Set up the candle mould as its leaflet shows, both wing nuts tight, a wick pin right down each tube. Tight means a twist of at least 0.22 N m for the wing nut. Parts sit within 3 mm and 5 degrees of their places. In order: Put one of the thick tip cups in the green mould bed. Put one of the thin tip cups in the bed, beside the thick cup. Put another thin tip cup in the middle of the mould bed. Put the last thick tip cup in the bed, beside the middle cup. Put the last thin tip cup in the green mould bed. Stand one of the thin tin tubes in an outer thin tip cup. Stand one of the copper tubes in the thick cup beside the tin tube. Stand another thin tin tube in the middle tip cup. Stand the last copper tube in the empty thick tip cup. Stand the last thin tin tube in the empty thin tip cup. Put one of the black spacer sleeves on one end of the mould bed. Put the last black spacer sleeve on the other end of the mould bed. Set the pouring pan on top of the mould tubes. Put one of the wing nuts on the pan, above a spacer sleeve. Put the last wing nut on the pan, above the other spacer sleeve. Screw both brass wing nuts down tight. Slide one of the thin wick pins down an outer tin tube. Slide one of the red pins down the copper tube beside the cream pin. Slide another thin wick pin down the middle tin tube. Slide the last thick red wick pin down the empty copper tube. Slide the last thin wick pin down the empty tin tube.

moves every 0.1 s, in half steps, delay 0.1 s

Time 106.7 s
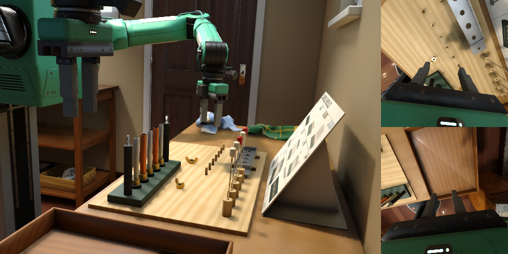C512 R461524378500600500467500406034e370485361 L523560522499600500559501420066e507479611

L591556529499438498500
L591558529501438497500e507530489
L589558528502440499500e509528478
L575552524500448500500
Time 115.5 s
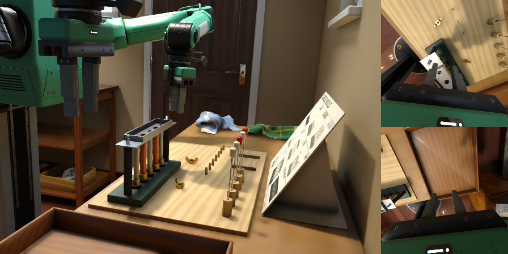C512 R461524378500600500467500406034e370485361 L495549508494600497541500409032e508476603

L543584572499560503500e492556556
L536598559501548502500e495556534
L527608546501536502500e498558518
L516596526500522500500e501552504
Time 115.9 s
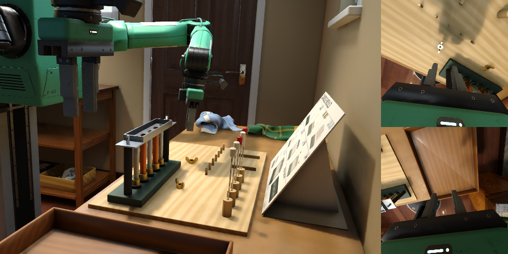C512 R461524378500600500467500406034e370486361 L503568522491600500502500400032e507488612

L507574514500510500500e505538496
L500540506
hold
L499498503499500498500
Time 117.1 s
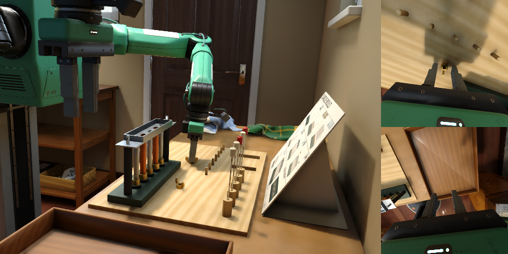C512 R461524378500600500467500406034e370485361 L505590524491600501494500400032e508499610

L498502501
L498500501
L499500503500500500468
hold
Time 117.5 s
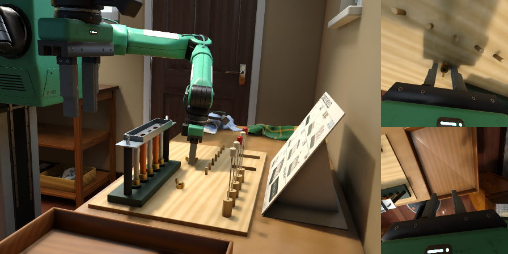C512 R461524378500600500467500406034e370485361 L505591524491600501494500400032e508499610

L499498503
hold
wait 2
L498468501500498500500
L496434499500494500500
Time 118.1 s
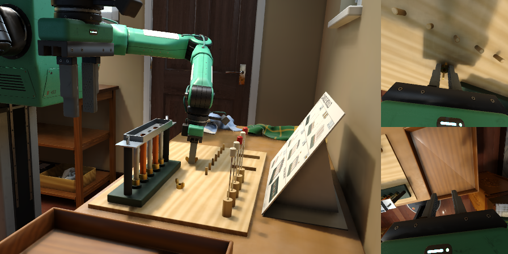C512 R461524378500600500467500406034e370485361 L505591524491600501495500400017e508498610

L490406497500486500500
L483392493500478500500e496446508
L476392487500466500500e497442503
L471400483500456500500e497448499
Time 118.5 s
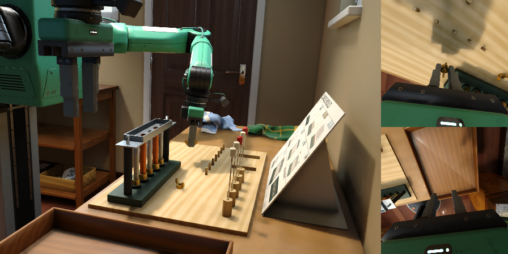C512 R461524378500600500467500406034e370485361 L503570523491600500507500400017e507487613

L465412481500446500500e498456494
L463424479501440502500e499458490
L460438476501436502500
L459446474500434500500
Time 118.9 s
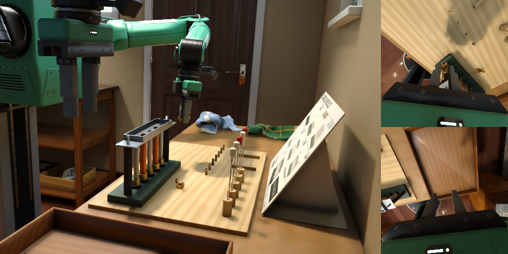C512 R461524378500600500467500406034e370485361 L495553518492600497547501412017e506477611

L456460473500430500500
L457474475498430501500
L465494481498444501500e503484473
L476508487500462500500
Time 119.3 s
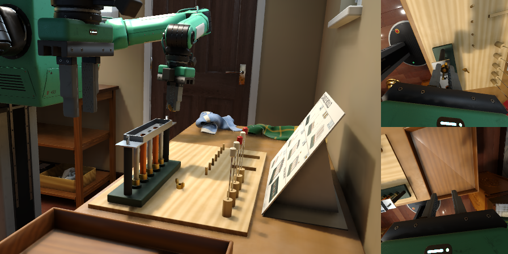C512 R461524378500600500467500406034e370485361 L487545512495600493584501445017e507472605

L488510496500480500500
hold
hold
hold
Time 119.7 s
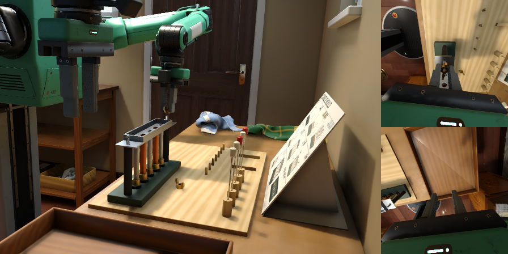C512 R461524378500600500467500406034e370485361 L485547511496600493590501456017e507472604

L497504503
L496510501
L498510501
L499508503
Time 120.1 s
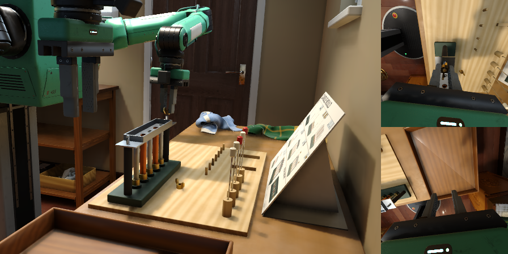C512 R461524378500600500467500406034e370485361 L484549511496600493590501456017e508473603

L499508503
L499508503
L499508503
hold
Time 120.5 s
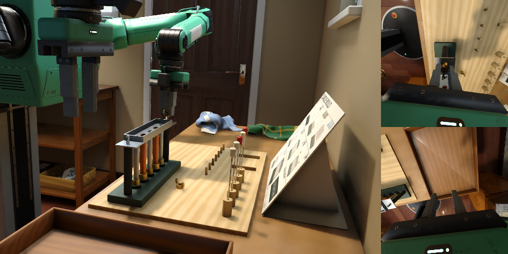C512 R461524378500600500467500406034e370485361 L484550511496600493590501456017e508474603

hold
hold
hold
hold
L499506503
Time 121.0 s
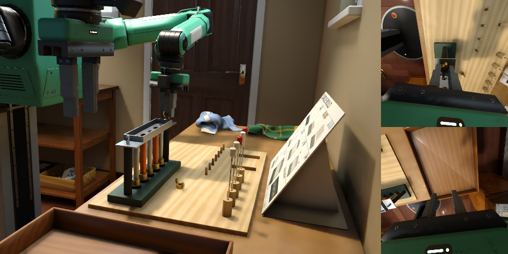C512 R461524378500600500467500406034e370485361 L484551511496600493590501456017e508474603

L499512503
L499514503
L499510503
hold
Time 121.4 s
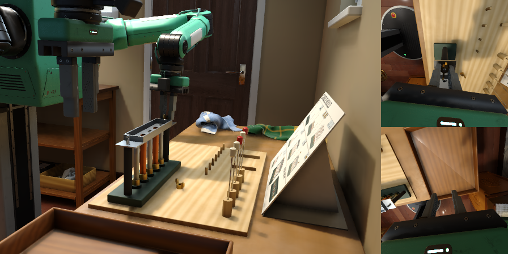C512 R461524378500600500467500406034e370485361 L484553511496600493590501456017e508476603

hold
hold
L498502501499500498510
L498502501499500498506
hold
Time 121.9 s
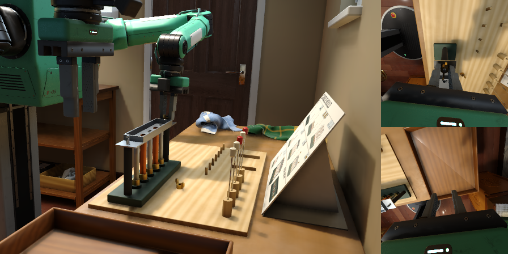C512 R461524378500600500467500406034e370485361 L484554511496600493590500456025e508476603

hold
L499492504504500499500
L499482504511500494500
L499480503514500493500
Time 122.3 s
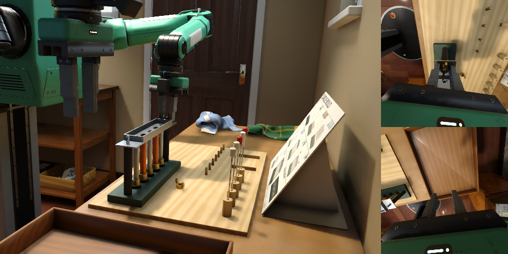C512 R461524378500600500467500406034e370485361 L485553511497600495590500456023e508474601

L498488501
hold
hold
hold
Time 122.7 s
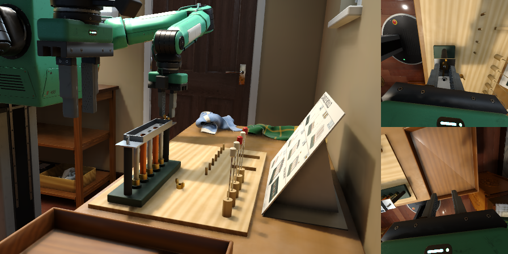C512 R461524378500600500467500406034e370485361 L484551511500600500590500456023e508472598

hold
R508506527501506502500
R518514555501514504500
R530526585501520504500 L499498503
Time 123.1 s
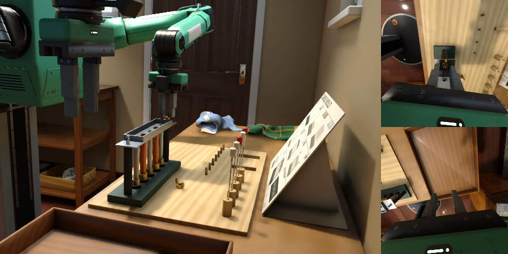C512 R462525382499600501464500407034e374484361 L484551511500600500590500456023e508472598

R537536604501524504500
R540546611502528506500
R540548611504528505500
R539548609505526502500e590492515
